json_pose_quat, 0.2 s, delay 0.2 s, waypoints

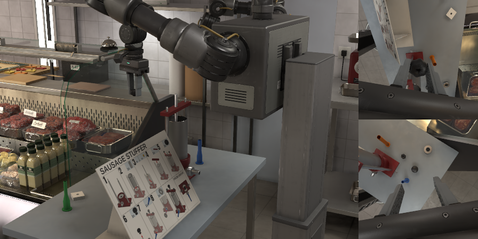R 553 -413 413, 24 29 -93, 77 -64 0, 60. L 485 94 415, 0 0 -100, 97 -24 0, 31. Base. Camera -587 1459 842, 52 -80 -29, -84 -54 0
{"right": {"position": [0.553, -0.413, 0.413], "rotation": [0.080, -0.889, -0.417, -0.174], "gripper": 0.060}, "left": {"position": [0.485, 0.094, 0.415], "rotation": [0.000, 0.787, 0.617, -0.001], "gripper": 0.031}, "base": [0.000, 0.000, 0.000]}

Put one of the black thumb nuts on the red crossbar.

{"right": {"position": [0.553, -0.414, 0.413], "rotation": [0.081, -0.889, -0.417, -0.171]}, "left": {"position": [0.462, -0.011, 0.420], "rotation": [-0.001, 0.608, 0.794, 0.000], "gripper": 0.000}, "base": [0.000, 0.000, -0.001]}
